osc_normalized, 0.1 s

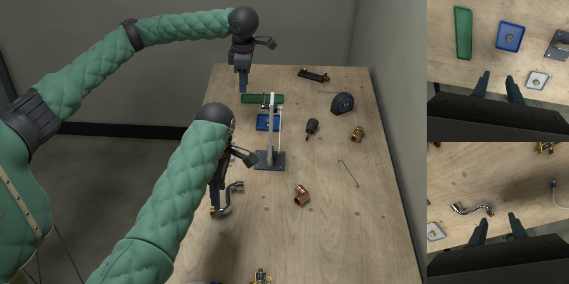R 636 203 113, -1 0 -100, 13 -99 0, 45. L 563 655 137, -1 0 -100, 19 -98 0, 36. Base. Camera 919 -499 874, -30 72 -62, 94 34 -5

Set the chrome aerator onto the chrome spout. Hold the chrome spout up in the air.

[0.007, 0.132, -0.036, 0.000, 0.001, 0.046, 0.18, 0.086, 0.007, -0.070, -0.002, -0.004, 0.073, 0.35, 0.000, -0.002, -0.001]
